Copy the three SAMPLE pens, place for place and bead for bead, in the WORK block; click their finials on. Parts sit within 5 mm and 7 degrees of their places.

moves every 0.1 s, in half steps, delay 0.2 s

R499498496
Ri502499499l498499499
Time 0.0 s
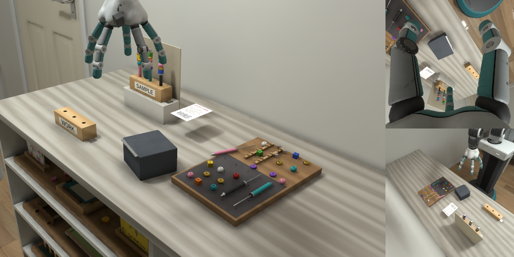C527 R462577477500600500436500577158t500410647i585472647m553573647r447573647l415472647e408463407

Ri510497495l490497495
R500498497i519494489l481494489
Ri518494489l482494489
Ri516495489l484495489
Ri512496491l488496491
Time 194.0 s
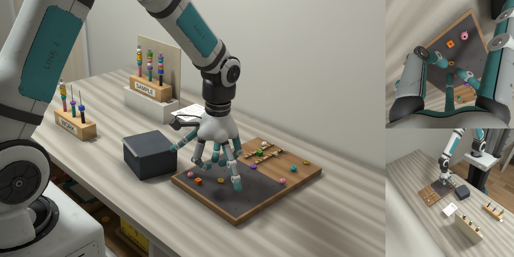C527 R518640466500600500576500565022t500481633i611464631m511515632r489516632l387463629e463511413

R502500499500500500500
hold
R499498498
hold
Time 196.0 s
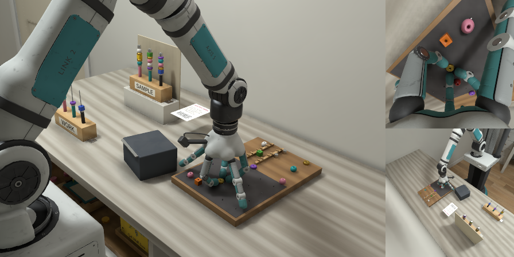C527 R521651468500600500577500564022t500481633i611464631m511515632r489516632l387463629e468517418

R500498497t500502500i501499498m500499500r501499500
Rt500505500m498496500r503496500
hold
Rm497496500r503496500
Rt500501499m499499499r501499499
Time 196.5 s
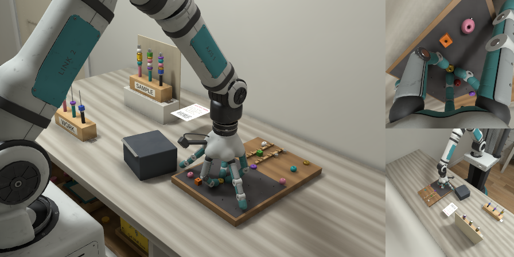C527 R521651468500600500577500564015t500485633i609464633m509513632r491513632l387463629e468517418

Rt500504497i502500498m498498498r502498498l504501504
R500496497t500503497i500501500m499499498r501499498l505502505
R500482497t500503498i499501501m499498499r501498499l506502505
R499462498t500503498m498498498r502498498
R499434498i500499500m498497498r502497498l504501503
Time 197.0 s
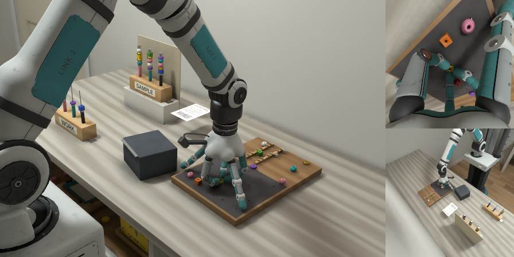C527 R521650468500600500577500564013t500487632i606466636m509512632r491512632l392465633e467516418

R493414500t500504498i499500500l506502505
R459418512i499500501m497496497r503496497l506502504
R423434526t500505497i498501501l506502504
R400448540500498500500t500506496i495502504m497495496r503495496l505502503
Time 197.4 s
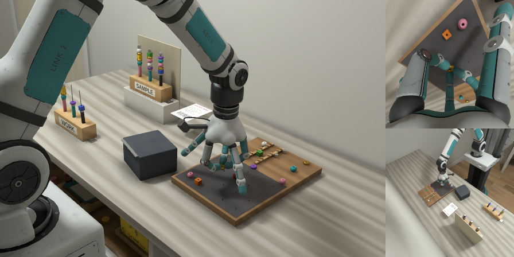C527 R519636468500600500577499564013t500487632i604466637m509512632r491512632l396466637e459509412

R392460545l507502504
R391468547500498503500i494502504
R393472550500496503500i499500501l507502504
R393474553
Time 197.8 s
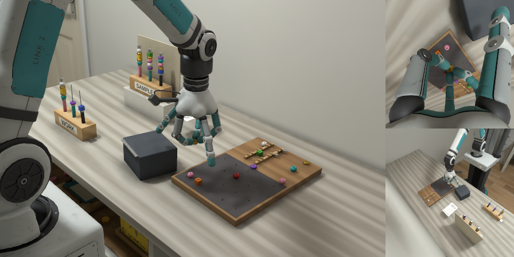C527 R497625478501600500577499564013t500487632i600467640m509512632r491512632l404469641e447504409

R393476557501498502500i499500500l504501502
R396478560501498502500i499500500l503501501
R397478562501498502500
R397480566501496502500i497501502r503496497
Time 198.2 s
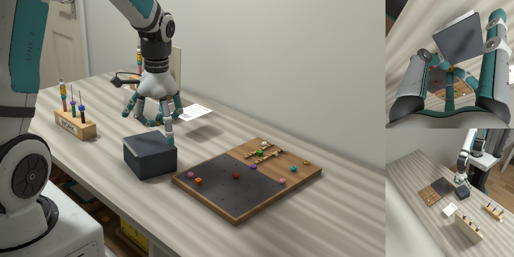C527 R473620491501600500575500566013t500487632i598468641m509512632r491512632l409470645e439504411

R399484568i495502503m497495497
R401486571501498502500
R402486573501498502500
R404490576501496502500
